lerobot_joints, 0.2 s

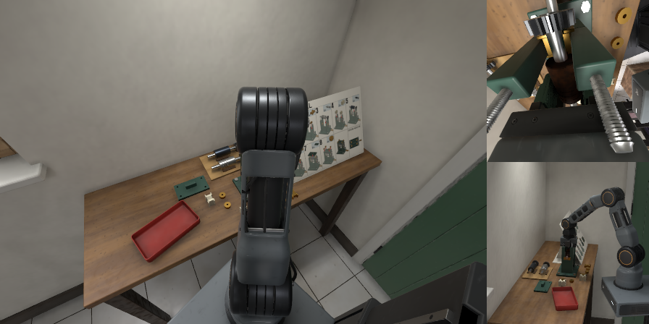R joints 48 19 112 0 50 61, 337 -305 883, 0 0 -100, -95 31 0, 40. Torso joints 414. Base. Head -45 46. Camera -3 109 1443, 49 -49 -72, -71 -70 0
{"j1.pos": 47.7, "j2.pos": 18.6, "j3.pos": 112.0, "j4.pos": -0.3, "j5.pos": 49.5, "j6.pos": 60.8, "grip.pos": 43, "t1.pos": 413.7, "forward.pos": 0.0, "left.pos": 0.0, "turn_left.pos": 0.0, "pan.pos": -45.2, "tilt.pos": 45.9}

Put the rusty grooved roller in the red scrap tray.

{"j1.pos": 47.7, "j2.pos": 18.8, "j3.pos": 111.8, "j4.pos": -0.3, "j5.pos": 49.6, "j6.pos": 60.8, "grip.pos": 0, "t1.pos": 413.7, "forward.pos": 0.0, "left.pos": 0.0, "turn_left.pos": 0.0, "pan.pos": -45.2, "tilt.pos": 45.9}
